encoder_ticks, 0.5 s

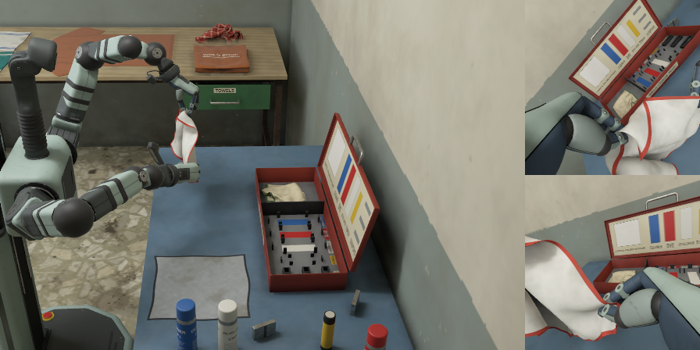R joints 133 48 64 122 19 7 16, 490 -9 193, 0 90 -44, 100 0 0, 0, tips 12 35 104, 18 41 105, 2 38 106, -10 38 102. L joints 160 20 59 80 70 -38 -30, 488 115 314, -1 -11 -99, -100 9 0, 0, tips 12 -32 105, 17 -42 106, 3 -41 105, -11 -39 102. Torso joints 555. Base. Camera 556 -1609 1132, 8 85 -52, 100 -8 3
3560,2599,2773,3435,2261,2123,2227,0,12,35,104,18,41,105,2,38,106,-10,38,102,3874,2278,2721,2963,2840,1615,1703,0,12,-32,105,17,-42,106,3,-41,105,-11,-39,102,555,0,0,2048

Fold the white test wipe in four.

3711,2539,2762,3326,2434,1905,2168,0,16,59,92,16,25,97,4,32,101,-11,39,102,3830,2380,2767,3053,2780,1657,1761,0,15,-57,93,16,-27,98,4,-34,102,-11,-38,102,555,0,0,2048
